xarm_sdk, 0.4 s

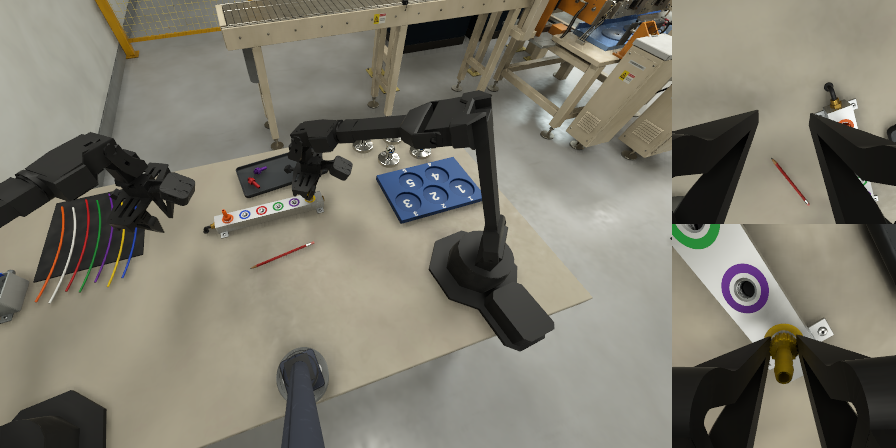R 415 -171 45, 0 0 -100, 82 -58 0, 19. L 378 167 152, 0 -1 -100, 85 -52 1, 38. Camera -94 -29 657, 52 -23 -82, -40 -92 0
right.set_servo_cartesian([414.7, -171.1, 45.0, -180.0, 0.3, 54.6])
right.set_gripper_position(240)
left.set_servo_cartesian([378.5, 166.6, 152.4, 179.7, 0.5, 58.4])
left.set_gripper_position(486)

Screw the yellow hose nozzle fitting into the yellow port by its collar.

right.set_servo_cartesian([414.7, -171.1, 45.0, -180.0, 0.4, 52.6])
right.set_gripper_position(434)
